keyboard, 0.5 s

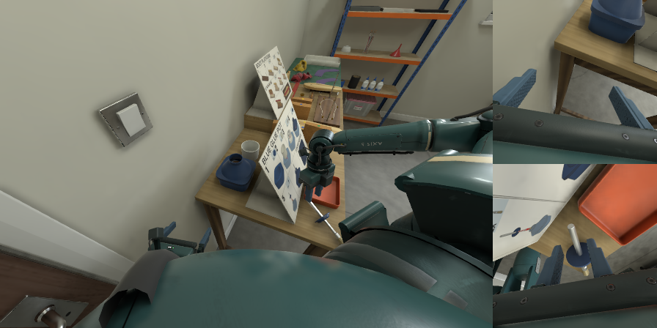R 235 491 322, 11 97 -20, 85 1 52, 36. L -179 522 214, 14 52 84, 99 1 -16, 110. Base. Head -27 46. Camera 1429, 0 72 70, 100 0 0

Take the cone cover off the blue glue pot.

R> a13 r56 w7 i1 e3 z34 L> x51
